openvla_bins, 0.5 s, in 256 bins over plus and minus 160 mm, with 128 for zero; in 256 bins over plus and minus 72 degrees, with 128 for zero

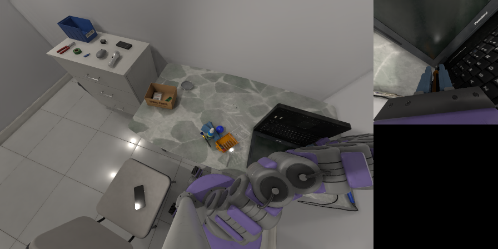R 745 147 750, 9 24 97, -52 -81 26, 19. Base. Camera 796, 0 -45 -89

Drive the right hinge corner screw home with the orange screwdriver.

132 130 125 121 111 66 0 128 128 128
